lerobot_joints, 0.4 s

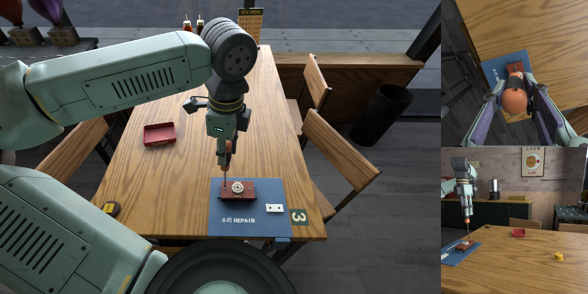R joints -71 109 67 133 61 93 -139, 539 -10 211, 0 0 -100, 95 -30 0, 31. Torso joints 602. Base. Head 0 50. Camera 233 0 597, 64 0 -77, 0 -100 0
{"j1.pos": -70.8, "j2.pos": 108.9, "j3.pos": 66.9, "j4.pos": 132.6, "j5.pos": 60.9, "j6.pos": 93.1, "j7.pos": -139.0, "grip.pos": 25, "t1.pos": 602.1, "forward.pos": 0.0, "left.pos": 0.0, "turn_left.pos": 0.0, "pan.pos": 0.0, "tilt.pos": 50.0}

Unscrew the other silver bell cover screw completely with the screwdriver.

{"j1.pos": -67.8, "j2.pos": 103.0, "j3.pos": 65.0, "j4.pos": 132.1, "j5.pos": 63.4, "j6.pos": 98.6, "j7.pos": -89.0, "grip.pos": 18, "t1.pos": 601.8, "forward.pos": 0.0, "left.pos": 0.0, "turn_left.pos": 0.0, "pan.pos": 0.0, "tilt.pos": 49.9}
